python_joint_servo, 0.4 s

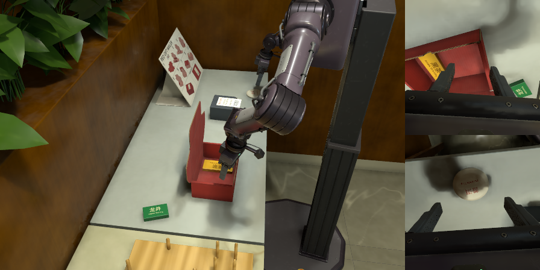R joints -4 8 54 78 -57 -67 -9, 333 -499 108, 20 5 -98, -20 98 1, 108. L joints -4 74 -55 118 -23 -38 87, 261 275 140, 21 -7 -98, 18 98 -3, 60. Torso joints 901. Base. Camera -10 1202 1027, 29 -74 -60, -94 -35 -2
right.servo_j([-0.078, 0.138, 0.941, 1.362, -0.998, -1.168, -0.164])
right.gripper.move(0.108)
left.servo_j([-0.074, 1.298, -0.963, 2.067, -0.401, -0.658, 1.511])
left.gripper.move(0.060)
torso.move(0.901)
base.move(0.000, 0.000, 0.000)

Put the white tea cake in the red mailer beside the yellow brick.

right.servo_j([-0.094, 0.228, 0.731, 1.089, -0.687, -0.914, -0.306])
left.servo_j([-0.073, 1.297, -0.963, 2.067, -0.402, -0.659, 1.511])
